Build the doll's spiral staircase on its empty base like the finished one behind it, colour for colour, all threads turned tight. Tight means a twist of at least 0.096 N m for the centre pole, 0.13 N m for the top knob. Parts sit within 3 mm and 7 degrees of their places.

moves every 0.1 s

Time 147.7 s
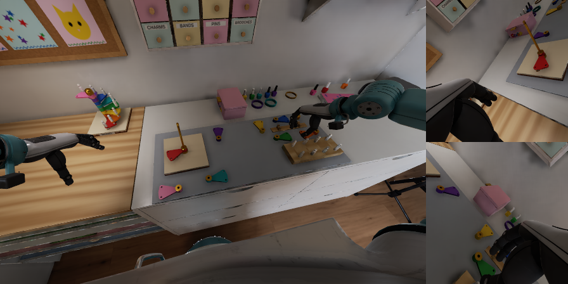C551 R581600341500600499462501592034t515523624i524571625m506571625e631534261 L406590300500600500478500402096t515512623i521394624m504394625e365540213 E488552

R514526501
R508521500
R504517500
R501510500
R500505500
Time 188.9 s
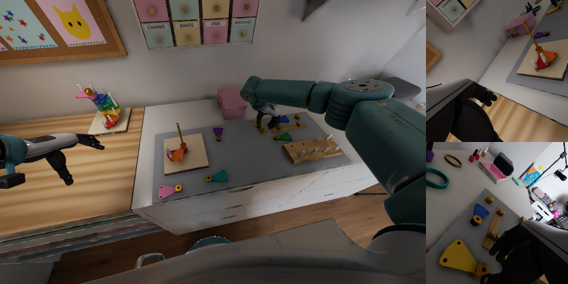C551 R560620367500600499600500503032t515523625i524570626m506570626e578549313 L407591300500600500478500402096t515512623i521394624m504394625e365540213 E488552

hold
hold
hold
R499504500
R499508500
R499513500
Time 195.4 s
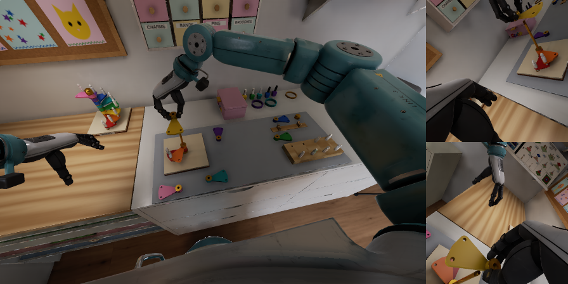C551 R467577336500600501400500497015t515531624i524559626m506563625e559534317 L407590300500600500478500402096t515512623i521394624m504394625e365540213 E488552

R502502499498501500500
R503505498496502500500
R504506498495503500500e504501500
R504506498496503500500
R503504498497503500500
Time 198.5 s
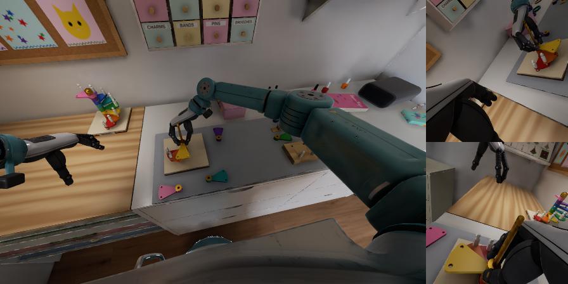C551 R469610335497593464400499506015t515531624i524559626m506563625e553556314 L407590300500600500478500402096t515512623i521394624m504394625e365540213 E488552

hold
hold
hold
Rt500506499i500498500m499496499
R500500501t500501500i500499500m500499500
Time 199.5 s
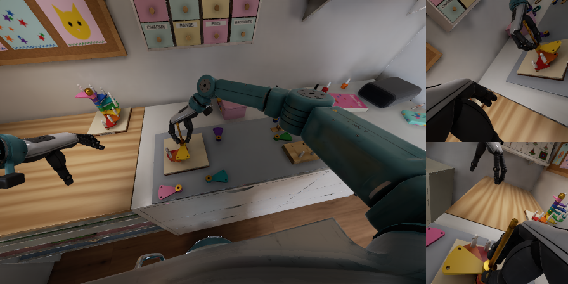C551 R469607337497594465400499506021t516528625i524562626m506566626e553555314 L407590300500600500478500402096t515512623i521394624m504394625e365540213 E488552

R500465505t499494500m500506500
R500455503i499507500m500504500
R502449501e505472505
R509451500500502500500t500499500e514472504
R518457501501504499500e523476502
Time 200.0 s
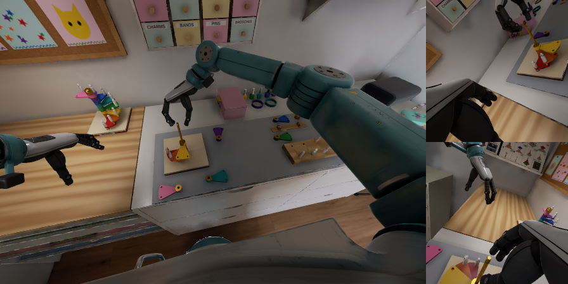C551 R471584338497594465400499507034t515522625i523572626m506571625e556542317 L407590300500600500478500402096t515512623i521394624m504394625e365540213 E488552

R533470502501505499500e537484499
R546482503502507500500e548490497
R554490504502508500500e556494491
R557494503503509499500
R557497503503509499500
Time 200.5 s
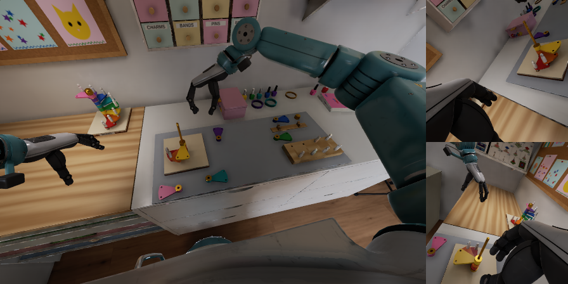C551 R495574340493595470402500521034t515522625i523572626m506571625e581537313 L406590300500600500478500402096t515512623i521394624m504394625e365540213 E488552

R557498503503510499500
R557500504503511499500
R557501504503511498500e546496471
R557501503503511498500
R556501503504512498500
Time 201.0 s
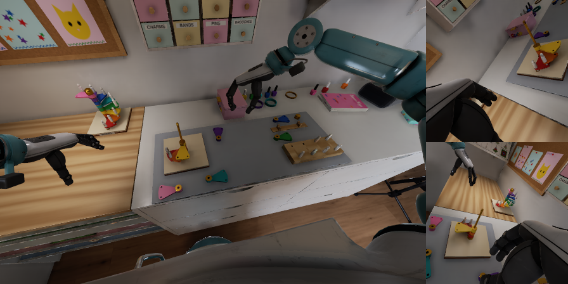C551 R525574342490597478408499540034t515522625i523572626m506571625e607536299 L407590300500600500478500402096t515512623i521394624m504394625e365540213 E488552

R557503504504512497500
R557504504503512497500
R556505503503513497500
R556506503503513497500
R556507503503512497500
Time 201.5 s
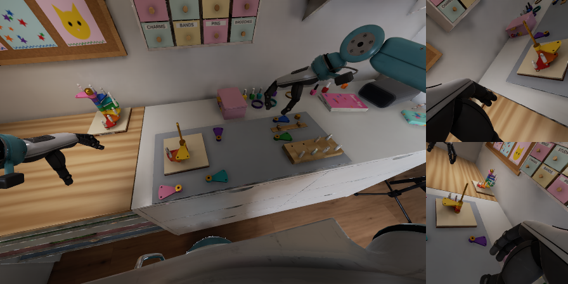C551 R555576344490599487420500560034t515522625i523572626m506571625e623537281 L407590300500600500478500402096t515512623i521394624m504394625e365540213 E488552

R556508504504512497500
R556510504503512497500
R555511504503512496500
R555513504503511496500
R554515503502511497500
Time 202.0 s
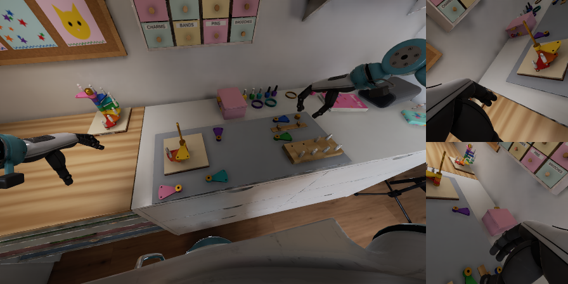C551 R585582347494600495435500576034t515522625i523572626m506571625e630536265 L407590300500600500478500402096t515512623i521394624m504394625e365540213 E488552

R554517503502510497500
R553520504502509497500
R550523504502509497500
R547525503501508497500
R540527503501506497500
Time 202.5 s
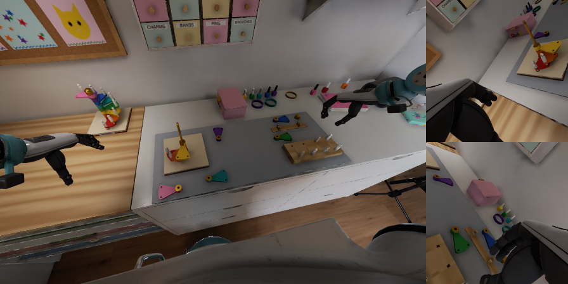C551 R613593349498600499449500586034t515522625i523572626m506571625e632536259 L407590300500600500478500402096t515512623i521394624m504394625e365540213 E488552

R533527503501505498500
R524526502501504498500
R517524501
R509520501
R504517500
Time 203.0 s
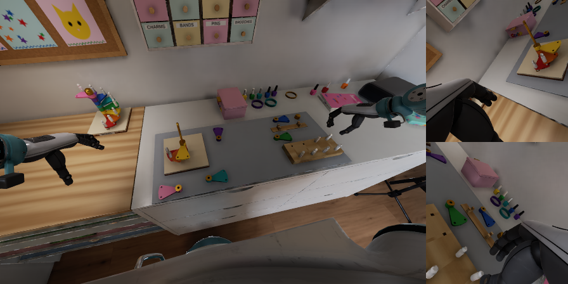C551 R625606350500600500454500589034t515522625i523572626m506571625e631538262 L407590300500600500478500402096t515512623i521394624m504394625e365540213 E488552

R501510500
R501505500
hold
hold
hold
R500502500t500506500i500494500m500495500
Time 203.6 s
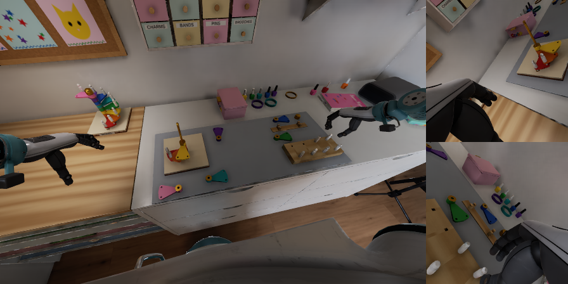C551 R626609350501600500454500589034t515522625i523572626m506571625e631538263 L407590300500600500478500402096t515512623i521394624m504394625e365540213 E488552

R501505500
R501508500t500506500i500494500m500495500
R502510500t500505500i500494500m500495500
R501514500t500505500i500494500m500495500
R500516500t500505500i500494500m500495500
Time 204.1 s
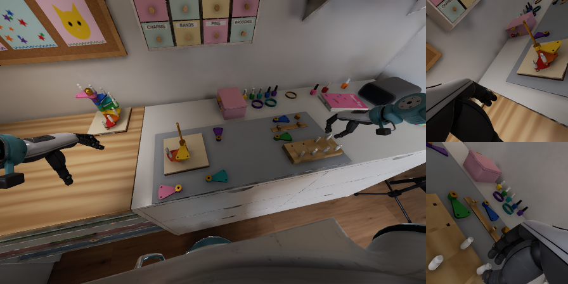C551 R626614350500600500454500589017t515531625i523562626m506563626e631539264 L407590300500600500478500402096t515512623i521394624m504394625e365540213 E488552

R500515500t500505500i500493500m500494500
R500512500t500505500i500493500m500495500
R500507500t500505500i500493500m500494500
R500503500t500505500i500494500m500494500
R500501500t500503499i500497499m500499499
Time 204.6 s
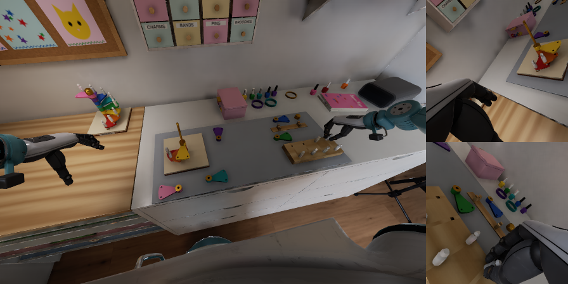C551 R626619350500600500454500589005t515536625i524554627m506557626e630541266 L407590300500600500478500402096t515512623i521394624m504394625e365540213 E488552

Rt500504498i499498498
Ri499500499m500500498
Ri500502500m500498499
Ri501503500
hold
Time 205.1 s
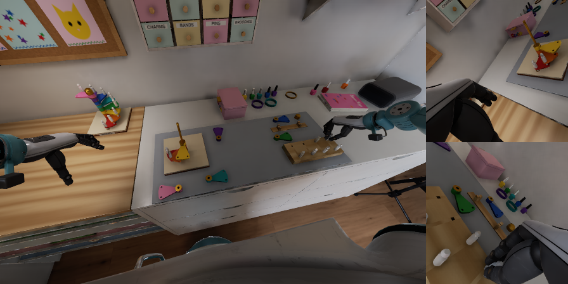C551 R626619350500600500454500589004t515536624i523551626m506557625e630541266 L407590300500600500478500402096t515512623i521394624m504394625e365540213 E488552

hold
hold
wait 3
R500496500
R500491500
R497483499
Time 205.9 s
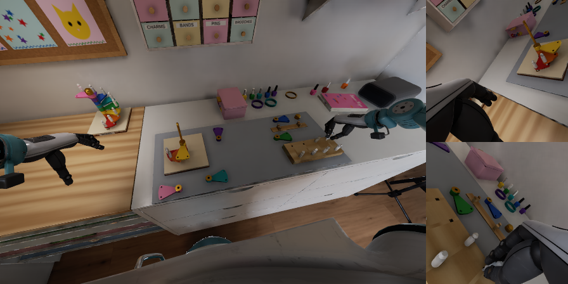C551 R626616350501600500454500589003t515536624i523551626m506557626e630540265 L407590300500600500478500402096t515512623i521394624m504394625e365540213 E488552

R491476498500499500500
R480469496500496500500
R470465495500493500500
R461466493500490500500
R454471492500488501500
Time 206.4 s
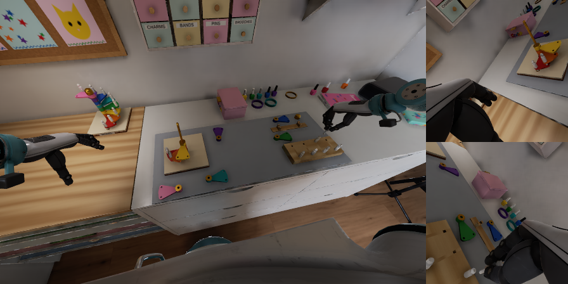C551 R611600347501600501444500583003t515536624i523551626m506557626e632536259 L407590300500600500478500402096t515512623i521394624m504394625e365540213 E488552

R450475491500486501500
R449479490499485500500
R447482490499484500500
R446485491500483501500
R445488490500482501500
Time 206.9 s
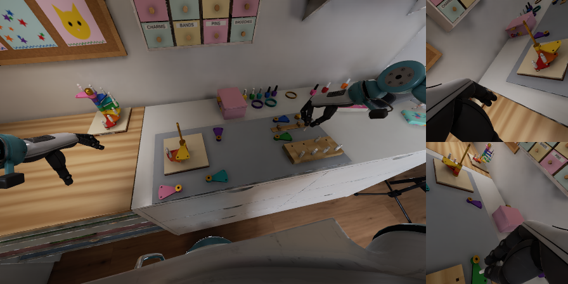C551 R586590342501600500425500566003t515536624i523551626m506557626e631536262 L407590300500600500478500402096t515512623i521394624m504394625e365540213 E488552

R445489490500481501500
R445491490500481500500
R445493489499481500500
R445494489499480501500e486504531
R444495490500480501500e482503534
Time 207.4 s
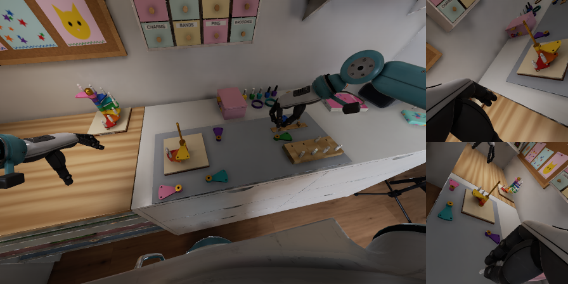C551 R557586336501600500406501535003t515536624i523551626m506557626e626539276 L407590300500600500478500402096t515512623i521394624m504394625e365540213 E488552

R444496490500480500500e478505536
R444497490500480500500e473506538
R445498490500480501500e469506538
R445500489500480501500e467505536
R445501489500481500500
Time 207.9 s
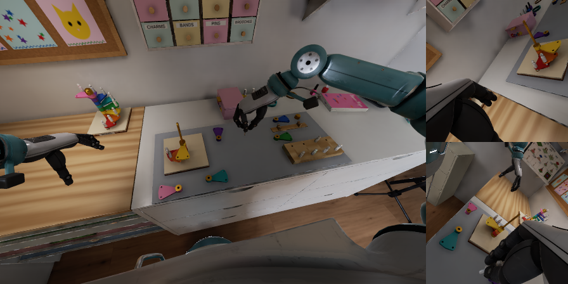C551 R524584330500600501400500495003t515536624i523551626m506557626e611542295 L407590300500600500478500402096t515512623i521394624m504394625e365540213 E488552

R444502490500481500500
R444503490500482500500
R444505489500483501500
R445507489500484501500e450504523
R446508490500486500500t502504499i500503500e448502519
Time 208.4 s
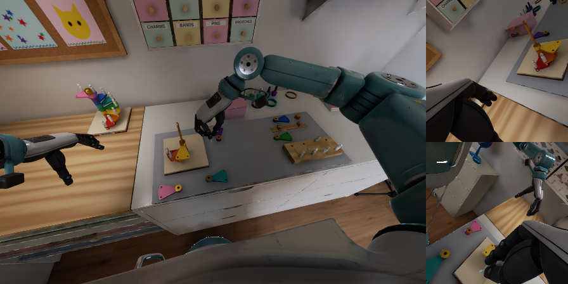C551 R494587324500600500407500464003t515536624i523551626m506557626e585545311 L407590300500600500478500402096t515512623i521394624m504394625e365540213 E488552

R449509491500488500500e449503514
R454510491500489501500
R460512492501491501500
R466513493501493500500
R473513495500496500500
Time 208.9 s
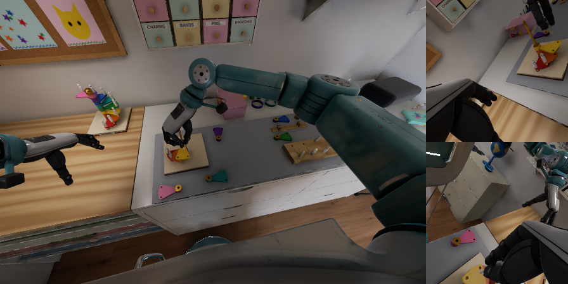C551 R472593320501600500415501448003t516536624i523551626m506557626e561548316 L407590300500600500478500402096t515512623i521394624m504394625e365540213 E488552

R479513496500498501500
R486514497500499501500
R492514498t500504499i501503500
R496511500
R499508500
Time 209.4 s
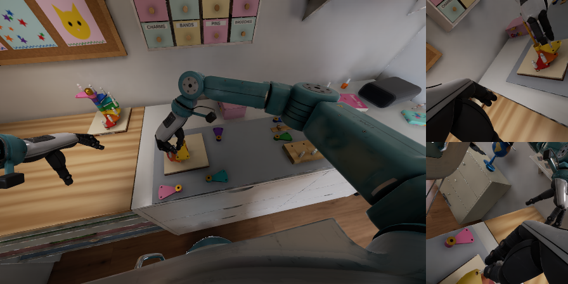C551 R467600319500600500415500447003t516536624i523551626m506557626e554552315 L407590300500600500478500402096t515512623i521394624m504394625e365540213 E488552

hold
hold
R500500500t499503499i501503500
hold
hold
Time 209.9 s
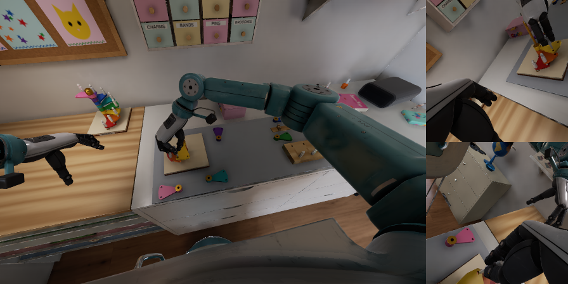C551 R467601319500600500415500447003t516536624i524550626m506557626e554553315 L407590300500600500478500402096t515512623i521394624m504394625e365540213 E488552

R500501499501500500500
R500501499503500500500
R500502499503500499500
R499503498503500499500
R499504498502500500500
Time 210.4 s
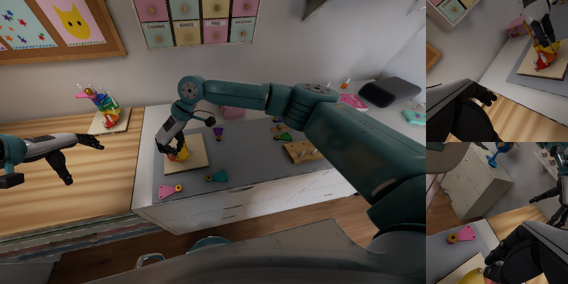C551 R467602318501600505415503447003t516536624i524550626m506557626e554552315 L407590300500600500478500402096t515512623i521394624m504394625e365540213 E488552

R500505499
R501507500e501500500
R500508500
R500508500
R500508499
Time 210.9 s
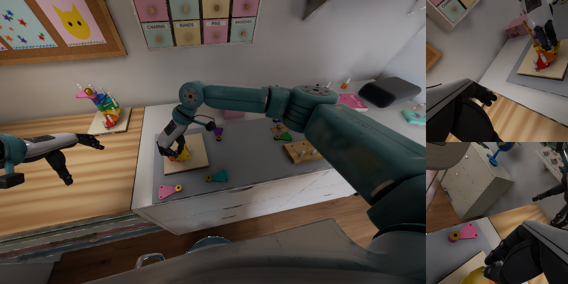C551 R467605318500600505415503447003t516536624i524550626m506558626e554553315 L407590300500600500478500402096t515512623i521394624m504394625e365540213 E488552

R501507500
R501506500
R500505500
R500504500
hold
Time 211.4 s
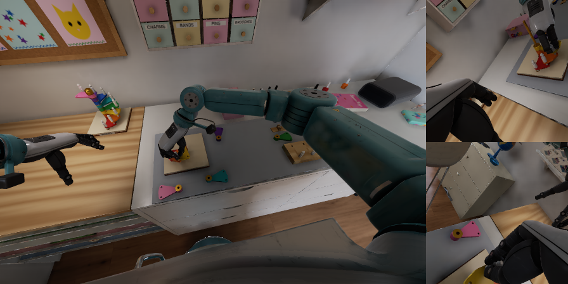C551 R467608318500600505415503447003t516536624i524550626m506558626e554555314 L407590300500600500478500402096t515512623i521394624m504394625e365540213 E488552

hold
hold
R500498500
R500496500
R500493500
R500490500
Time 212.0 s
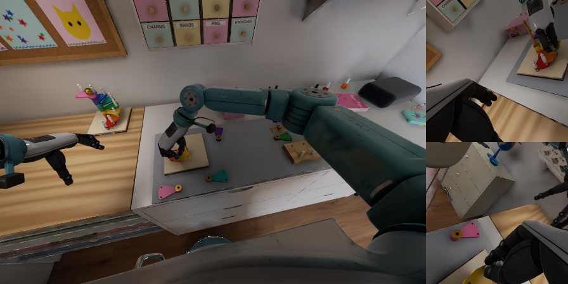C551 R467607318500600505415503447003t516536624i524550626m506558626e554554315 L407590300500600500478500402096t515512623i521394624m504394625e365540213 E488552

R500488500
R500488500
R500489500
R500490500
R500493500
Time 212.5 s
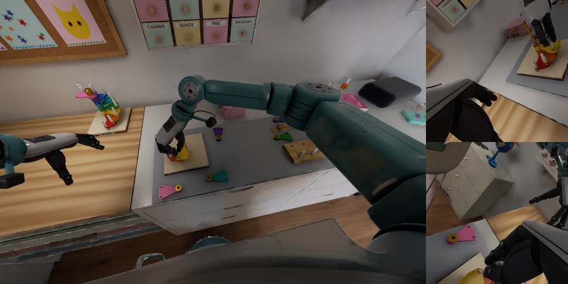C551 R467601318500600505415503447003t516536624i524550626m506558626e555552315 L407590300500600500478500402096t515512623i521394624m504394625e365540213 E488552

R500496500
R500498500
hold
hold
hold
R500501500500500501500
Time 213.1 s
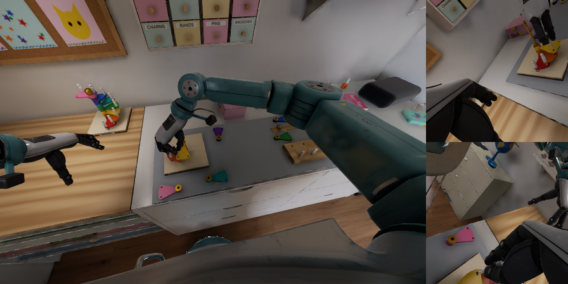C551 R467600318500600505415503447003t516536624i524550626m506558626e555551315 L407590300500600500478500402096t515512623i521394624m504394625e365540213 E488552

R501502501499500502500
R502504501499500504500
R502505501499500504500
R502505500499500503500
R501505500499500502500
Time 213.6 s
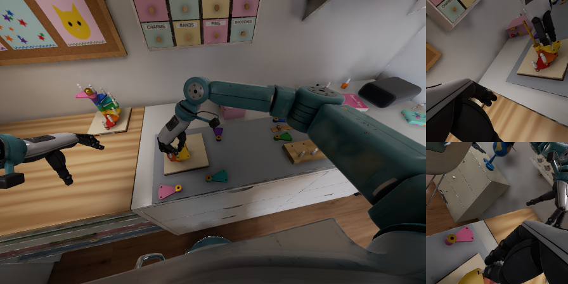C551 R467601318495600503415497447003t516536624i524550626m506558626e557554315 L407590300500600500478500402096t515512623i521394624m504394625e365540213 E488552

R500507500
R500508500
R500509500
R500509500
R500508500
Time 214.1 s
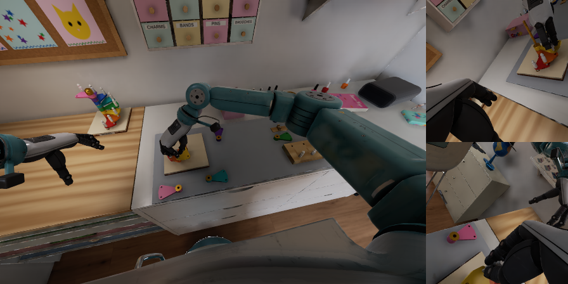C551 R468605318494600503415496447003t516536624i524550626m506558626e558557314 L407590300500600500478500402096t515512623i521394624m504394625e365540213 E488552

R500507500
R500506500
R500504500
R500502500
R500501500
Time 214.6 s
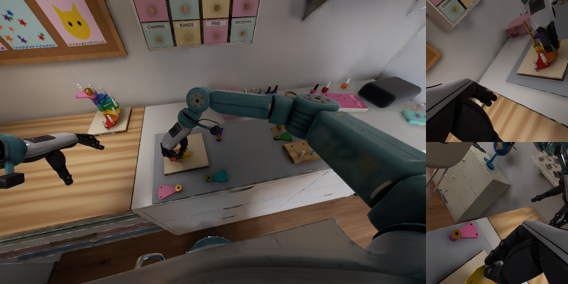C551 R468608318494600503415496447003t516536624i524550626m506558626e557558314 L407590300500600500478500402096t515512623i521394624m504394625e365540213 E488552

hold
hold
Rt500502499i500502500
R500499500t500501500i500501501m500499500
Rt500499500i500501500m500501500
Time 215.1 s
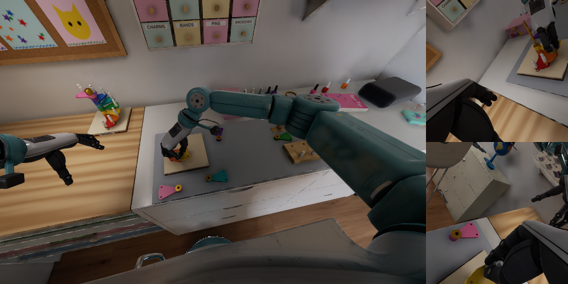C551 R468608318494600503415496447004t515535624i523551626m506558626e557558314 L407590300500600500478500402096t515512623i521394624m504394625e365540213 E488552

R500498500t500499500i500502501m500502500
R500497500t500498500i500502501m500502500e500494502
R500494500t500497500i500503501m500503500
R501488501t500494500i500509501m500505500
R503482501t500490500i500515500m500510500
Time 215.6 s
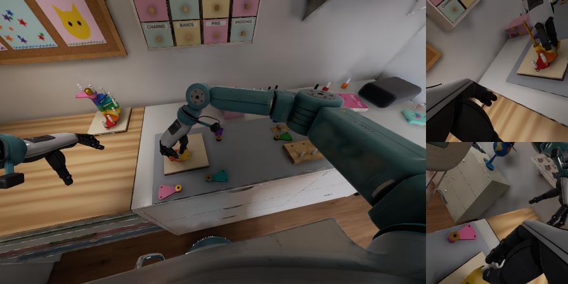C551 R468604319494600503415496447013t515531624i523555627m506563626e558556314 L407590300500600500478500402096t515512623i521394624m504394625e365540213 E488552

R512476504500502500500t500490500i500516499m500509499
R524475508500504500500t500495500i500512499m500505500
R537478513499508500500i501506499m500502500
R547482516499511499500i501502499
R552488518499513499500e550489491
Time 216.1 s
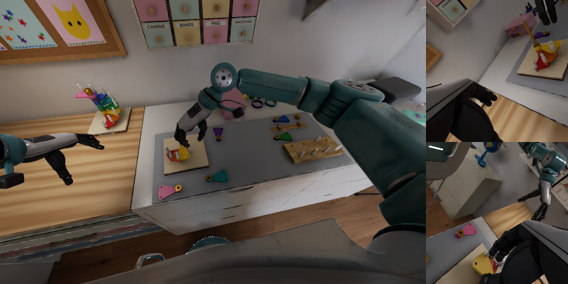C551 R485593325495600503409497459031t515524624i524570626m507570626e573550314 L407590300500600500478500402096t515512623i521394624m504394625e365540213 E488552

R553491519500515499500
R554495519499517499500
R554498519499519499500
R555500519499519499500
R554502520499520499500e540493475
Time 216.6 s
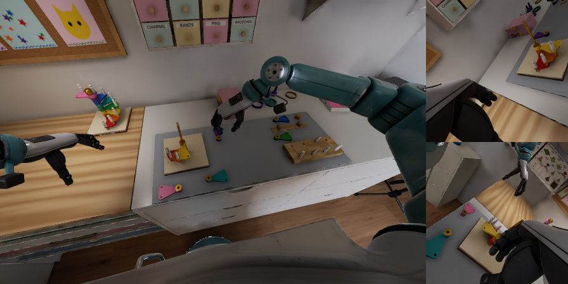C551 R515591335497600503400497491031t515524624i524570625m507570626e599547304 L407590300500600500478500402096t515512623i521394624m504394625e365540213 E488552

R554504519499520499500
R554506519499520499500
R554509519499520499500
R553511519499520499500
R553514519499519499500
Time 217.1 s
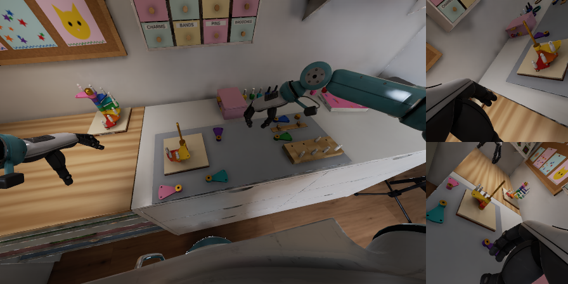C551 R543596345499600502404499528031t515524624i524570625m507570626e616545290 L407590300500600500478500402096t515512623i521394624m504394625e365540213 E488552

R552516518499518499500
R550520518499516499500
R546524517499514499500
R539526514500512500500e505499493
R532527511500509500500e503501495
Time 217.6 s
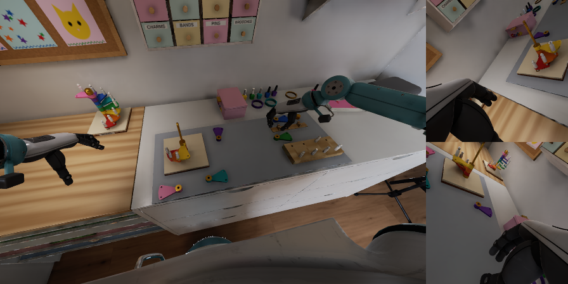C551 R566606353500600500414500551031t515524624i524570625m507570626e622545282 L407590300500600500478500402096t515512623i521394624m504394625e365540213 E488552

R524526508500506499500
R516525505500503499500
R508521504
R504517502500501500500
R501511500
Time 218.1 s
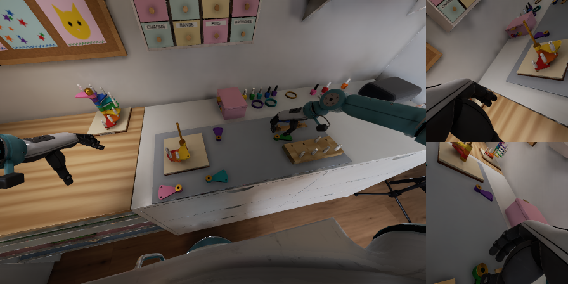C551 R574619356500600500418500557031t515524624i524570625m507570626e621548282 L407590300500600500478500402096t515512623i521394624m504394625e365540213 E488552

R500505499
R500501500
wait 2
R500504500
R500508500
R500513500
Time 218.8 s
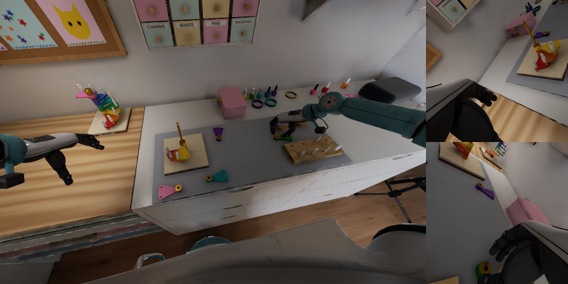C551 R574621356500600500417500556031t515524624i524570625m507570626e621550282 L407590300500600500478500402096t515512623i521394624m504394625e365540213 E488552

R500514501
R500512500
R500508500
hold
hold
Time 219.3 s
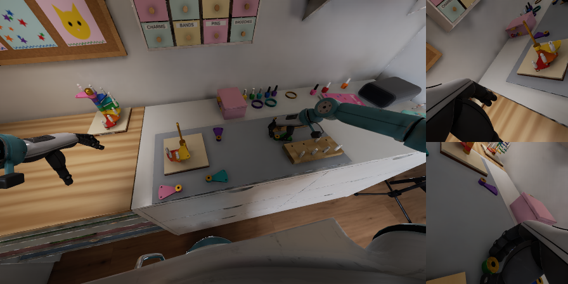C551 R574626356500600500417500557031t515524624i524570625m507570626e619552283 L407590300500600500478500402096t515512623i521394624m504394625e365540213 E488552

hold
Rt500505500i500495500m500494500
hold
Rt500505500i500495500m500494500
Rt500505500i500495500m500494500
Ri500495500m500494500
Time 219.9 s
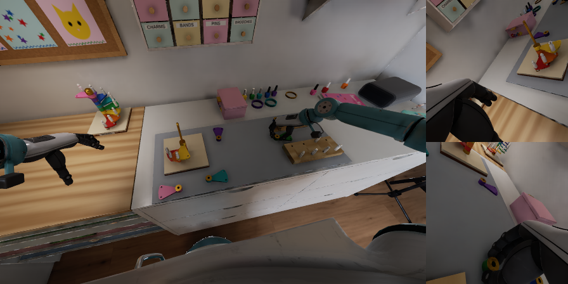C551 R574626356500600500417500556019t516529625i524563625m507563626e619552283 L407590300500600500478500402096t515512623i521394624m504394625e365540213 E488552

Rt499500500i500495500m500499500
Rt500503499i499499500m500498499
Rt500508498i499499499m500497498
Rt501512497i499497499m500495498
hold
